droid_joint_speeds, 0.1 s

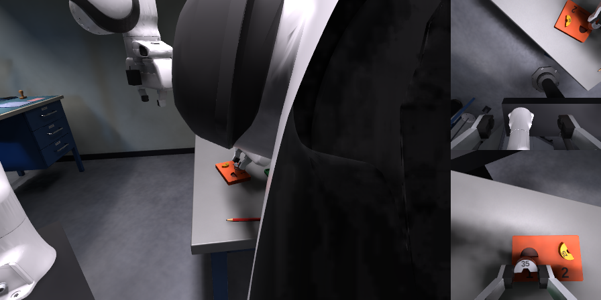R joints 28 54 12 60 16 81 57, 601 123 60, -45 21 -87, 42 91 0, 28. L joints 3 -28 2 143 1 65 4, 456 325 245, 0 0 -100, 0 -100 0, 80. Camera 168 -242 366, 65 63 -43, 69 -72 -2

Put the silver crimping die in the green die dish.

[-0.22, -0.05, -0.05, 0.04, -0.02, 0.11, -0.22, 0.98, 0.00, 0.01, 0.00, 0.00, 0.00, 0.00, 0.00, 0.00]
